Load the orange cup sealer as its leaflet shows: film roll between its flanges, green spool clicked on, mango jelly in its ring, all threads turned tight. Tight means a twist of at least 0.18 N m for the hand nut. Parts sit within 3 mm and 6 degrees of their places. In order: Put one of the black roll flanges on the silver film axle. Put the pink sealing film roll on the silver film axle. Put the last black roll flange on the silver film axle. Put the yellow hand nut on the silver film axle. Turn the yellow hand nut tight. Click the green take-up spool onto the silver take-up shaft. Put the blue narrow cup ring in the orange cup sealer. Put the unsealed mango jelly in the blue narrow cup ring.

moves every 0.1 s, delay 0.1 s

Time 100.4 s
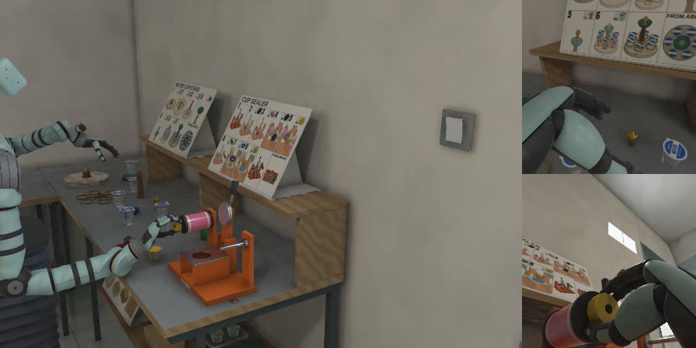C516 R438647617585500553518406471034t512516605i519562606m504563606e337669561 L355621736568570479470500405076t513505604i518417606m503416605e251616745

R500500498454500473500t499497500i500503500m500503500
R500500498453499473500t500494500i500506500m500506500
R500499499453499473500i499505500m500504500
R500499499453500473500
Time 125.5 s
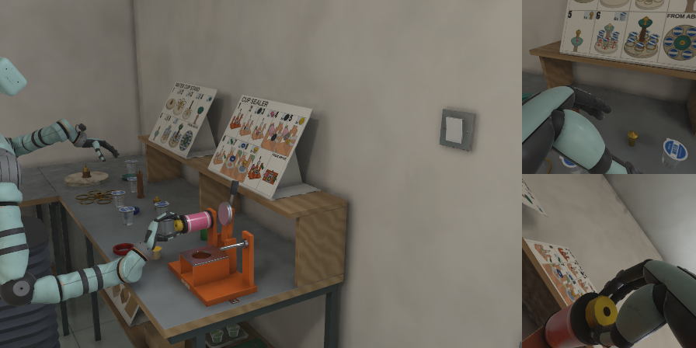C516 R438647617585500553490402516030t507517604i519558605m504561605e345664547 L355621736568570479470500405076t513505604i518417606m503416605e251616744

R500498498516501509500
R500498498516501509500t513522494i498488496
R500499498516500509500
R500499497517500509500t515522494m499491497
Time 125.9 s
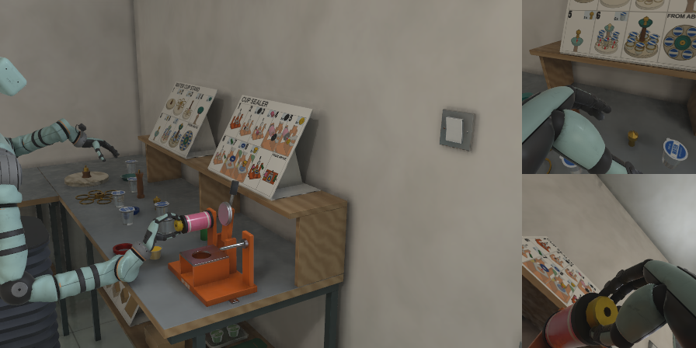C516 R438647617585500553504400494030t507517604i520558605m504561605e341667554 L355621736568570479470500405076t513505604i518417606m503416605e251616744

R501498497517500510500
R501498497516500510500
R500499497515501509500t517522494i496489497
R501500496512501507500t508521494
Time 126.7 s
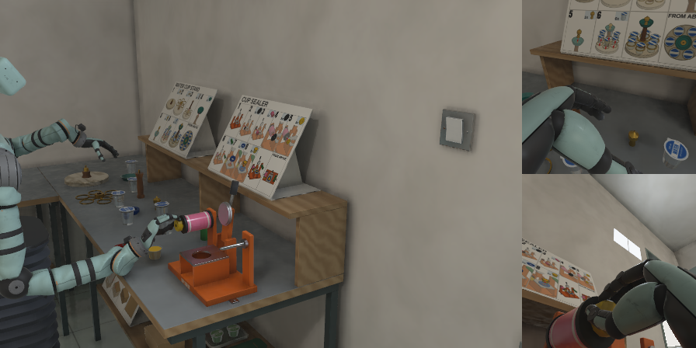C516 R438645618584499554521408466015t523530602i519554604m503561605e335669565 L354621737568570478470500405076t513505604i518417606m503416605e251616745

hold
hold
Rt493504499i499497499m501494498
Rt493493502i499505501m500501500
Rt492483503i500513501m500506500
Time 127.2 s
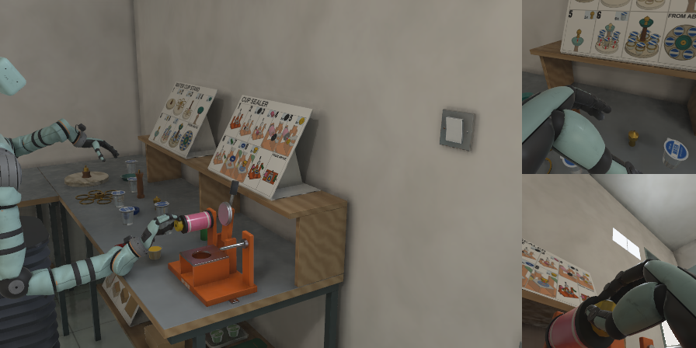C516 R438646618585499553521409465018t523528602i519555605m503562605e335669565 L354621737568570478470500405076t513505604i518417606m503416605e252616745

Rt491481502i500513501m500507500
Rt490482501i499511500m500507500
Rt491490500i499504500m500503500
Rt497498500
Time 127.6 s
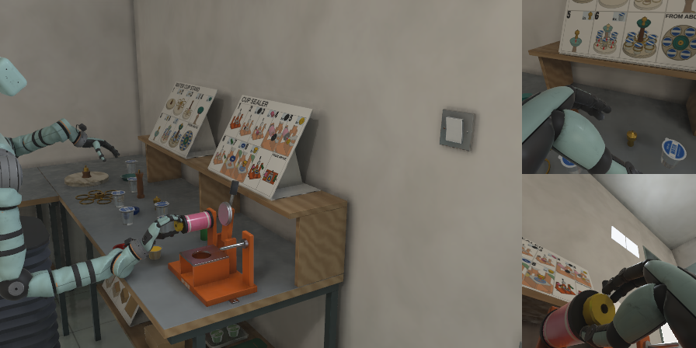C516 R439647616585500553521409465050t512507605i518569605m503569605e334669564 L355621736568571479469500405076t513505604i518417606m503416605e251616744

Rt499502500
Rt501503500
R500499499t501502500
hold
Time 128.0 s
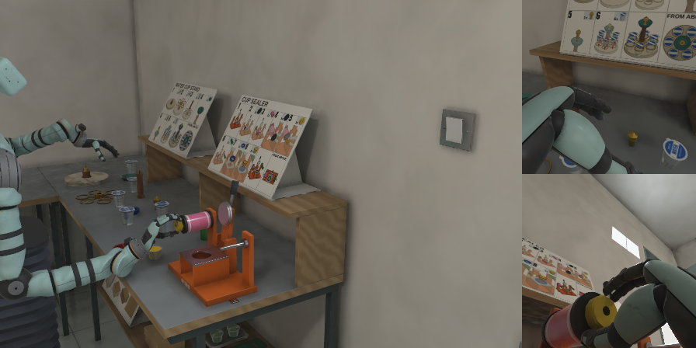C516 R438646617585500553521409465047t512509604i518569605m503569605e334669565 L355621736568570479470500405076t513505604i518417606m503416605e251616744

hold
R498499498t500499500i500501500m500501500
R495499497t500496500i500504500m500504500
R490498494
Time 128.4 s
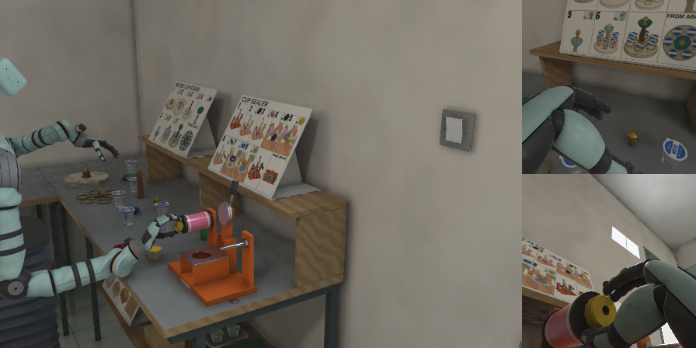C516 R438647616585500553521409465049t512509605i518570605m503570605e334669564 L355621736568570479470500405076t513505604i518417606m503416605e251616744

R486498491i500503500
R483499489
R483499489
R486499491
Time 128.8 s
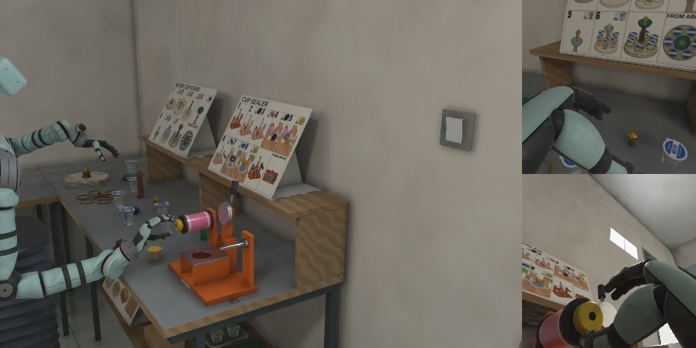C516 R431646612585500553522409465054t512506604i518573605m503573605e327669560 L355621736568570479470500405076t513505604i518417606m503416605e251616744

R490499494e493499491
R495499496
R498499498
hold
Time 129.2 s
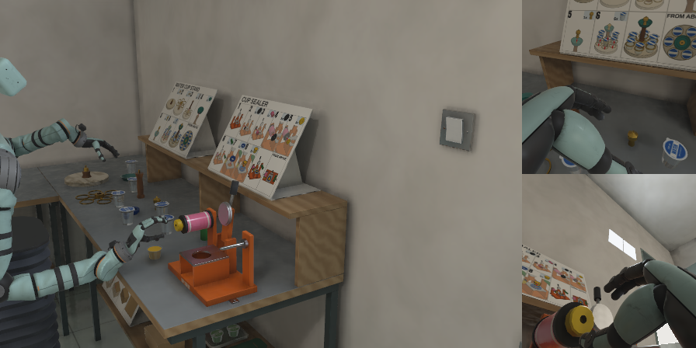C516 R428647611585500553522409465054t512506604i518573605m503573605e325668558 L355621736568570479470500405076t513505604i518417606m503416605e251616745

hold
R499499503499498501500t500498500i500502500m500502500
R499499508497496503500
R498499514495494506500
R498499521493491508500
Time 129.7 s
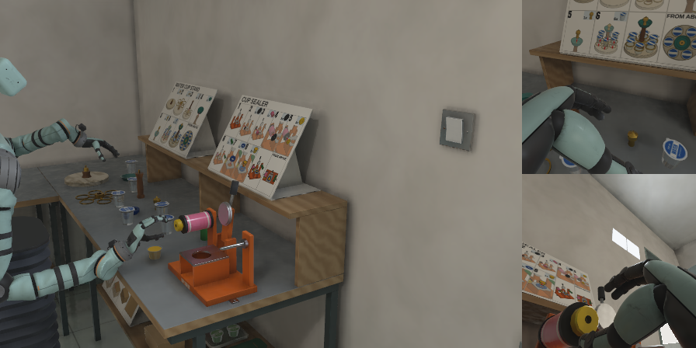C516 R428647614583505556526408469057t512505605i518574605m503574605e325668557 L355621736568570479470500405076t513505604i518417606m503416605e251616745

R498499526491489509500
R499499528491489510500
R500500529490489510500
R501500531490489510500
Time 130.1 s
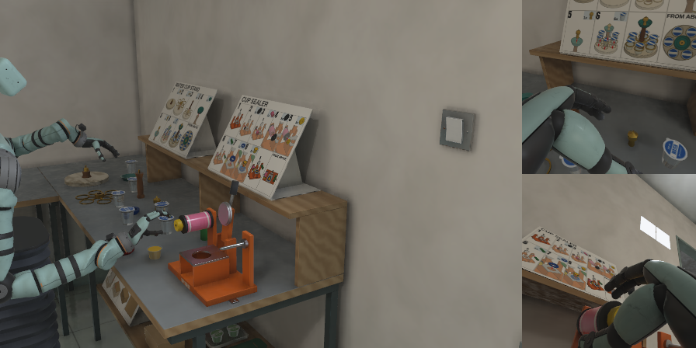C516 R427648626571524566542410487058t512504605i518575605m503575605e328669560 L355621736568570479470500405076t513505604i518417606m503416605e251616745

R503501532490489511500
R504501532490489511500
R505502532489490511500
R505502531489491511500e522499525
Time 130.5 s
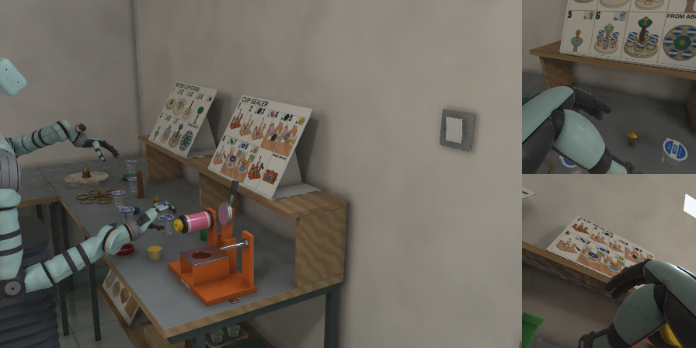C516 R428650641554545571556417509058t512504605i518575605m503575605e334670570 L355621736568570479470500405076t513505604i518417606m503416605e251616745

R505501531489491512500e529497518
R505501530488492512500e535495512
R506501528488493512500e536493511
R505501527488494512500e537490513
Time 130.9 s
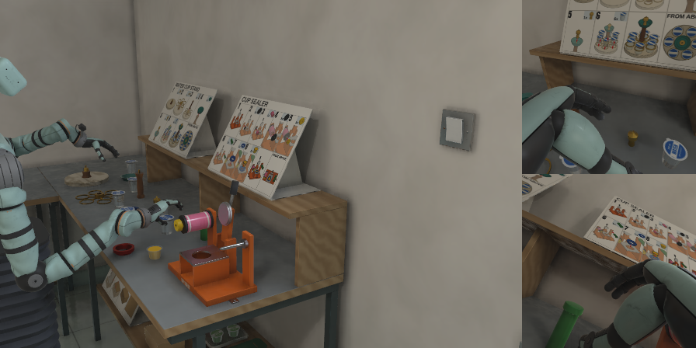C516 R429652655536565567566432531058t512504605i518575605m503575605e348668577 L355621736568570479470500405076t513505604i518417606m503416605e251616745

R505500525488495512500e537488513
R505500523487496512500e537485514
R507499520486498512500e537482516
R508498519486500511500e537480517
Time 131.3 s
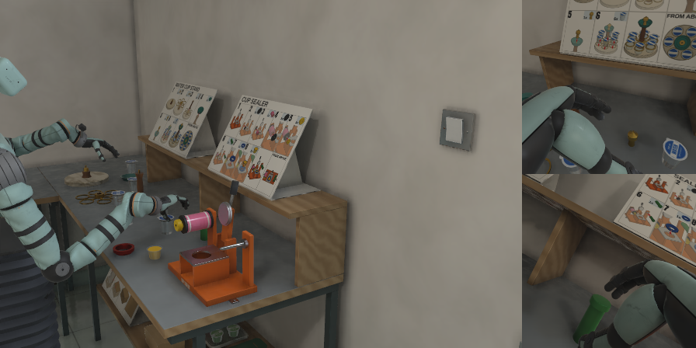C516 R431653667518582554574452547058t512504605i518575605m503575605e364661584 L355621736568570479470500405076t513505604i518417606m503416605e251616744

R510497517486501510500e536477518
R513496515486502510500e535473520
R515494513486504509500e533470521
R518493511485506507500e530467523
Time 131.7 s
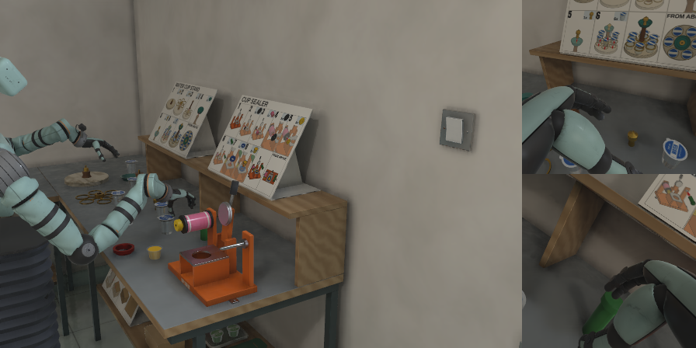C516 R436653674506594534581476553058t512504605i518575605m503575605e379650593 L355621736568570479470500405076t513505604i518417606m503416605e251616745

R522492509485508506500e525466527
R524490507486509505500
R525490506487509503500
R524490505489509501500
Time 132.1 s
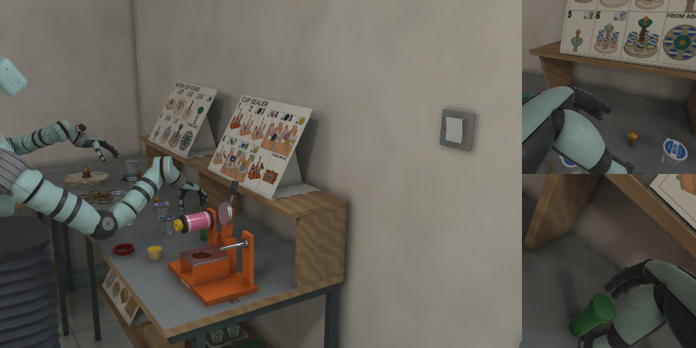C516 R446651678500599512589494546058t512504605i518575605m503575605e388634606 L355621736568570479470500405076t513505604i518417606m503416605e251616745

R518491503492507500500
R511493501495505500500
R505496499
hold
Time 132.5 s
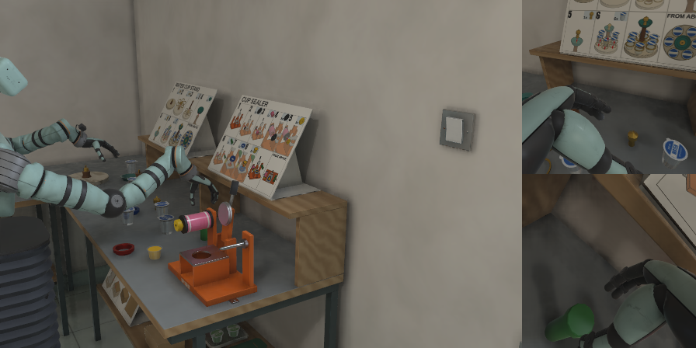C516 R453648679500600500593500538058t512504605i518575605m503575605e390625612 L355621736568570479470500405076t513505604i518417606m503416605e251616745

R500498499500500499500
hold
hold
R499502498
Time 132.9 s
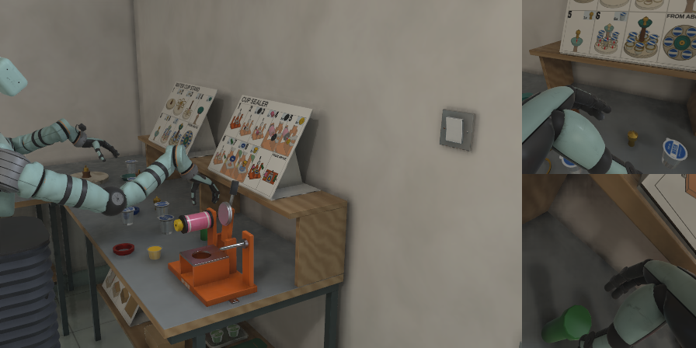C516 R453648679500600500593500537058t512504605i518575605m503575605e390625612 L355621736568570479470500405076t513505604i518417606m503416605e251616745

R499507498
R499512498
R498517499
R499519499
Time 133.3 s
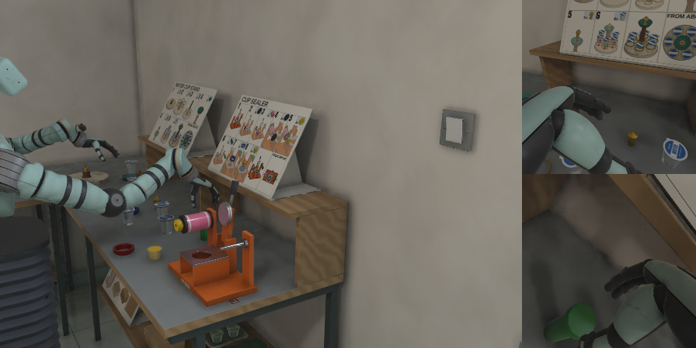C516 R453652679500600500593500537058t512504605i518575605m503575605e389627611 L355621736568570479470500405076t513505604i518417606m503416605e251616745

R499517499
R499514498
R499510498
R499505498
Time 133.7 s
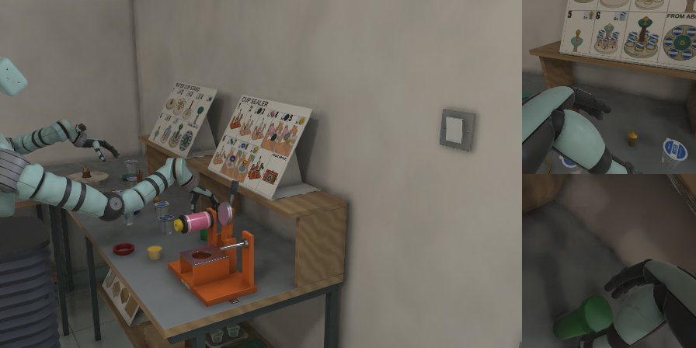C516 R453660679500600500593500537058t512504605i518575605m503575605e388629610 L355621736568570479470500405076t513505604i518417606m503416605e251616745

R499502499
hold
hold
Rt500503500i500497500m500497500
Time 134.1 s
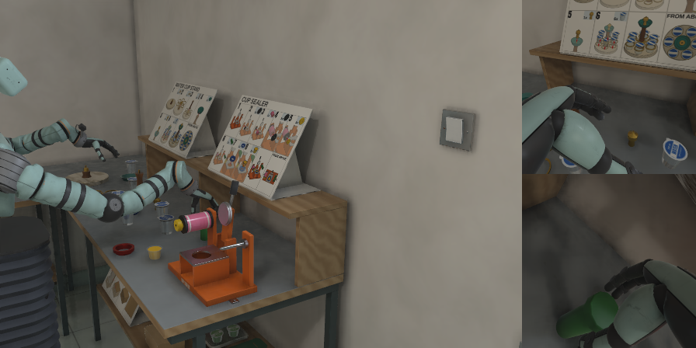C516 R453662680500600500593500537058t512504605i518575605m503575605e388630610 L355621736568570479470500405076t513505604i518417606m503416605e251616745

Rt500505500i500495500m500495500
Ri500495500m500495500
Rt500505500i500495500m500495500
Rt500504500i500495500m500495500
Rt500504500i500495500m500495500
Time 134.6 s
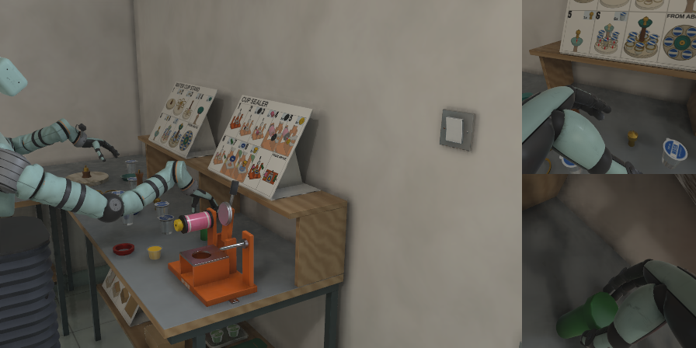C516 R453662680500600500593500537046t512510605i518568605m503568605e388630610 L355621736568570479470500405076t513505604i518417606m503416605e251616745

Rt500504500i500495500m500495500
Rt500504500i500495500m500495500
Rt500499500i500499500m500499500
Rt501509499i500495499m500498499
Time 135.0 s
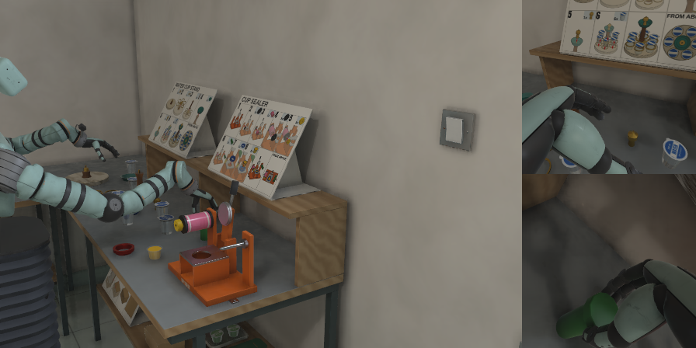C516 R453662680500600500593500537040t512511605i518564605m503564606e388630610 L355621736568570479470500405076t513505604i518417606m503416605e251616745

Rt501518497i500490498m500495499
R500499498t502525494i499486497m500493498
Rt502523495
Rt502524494i499484496m501490497
hold
